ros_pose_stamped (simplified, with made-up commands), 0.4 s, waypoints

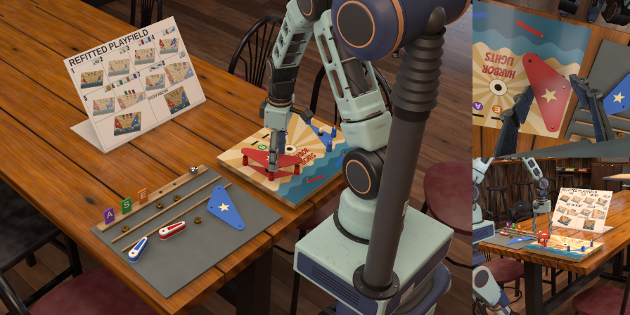R 424 -161 97, 0 0 -100, -46 89 0, 72. Base. Camera -446 907 1154, 55 -57 -61, -72 -69 0
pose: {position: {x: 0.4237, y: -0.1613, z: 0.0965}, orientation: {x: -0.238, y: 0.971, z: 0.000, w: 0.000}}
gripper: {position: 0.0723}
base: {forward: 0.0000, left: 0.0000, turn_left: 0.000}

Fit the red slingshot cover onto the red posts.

pose: {position: {x: 0.4236, y: -0.1611, z: 0.0843}, orientation: {x: -0.238, y: 0.971, z: 0.000, w: 0.000}}
gripper: {position: 0.0628}
base: {forward: -0.0001, left: 0.0001, turn_left: 0.000}
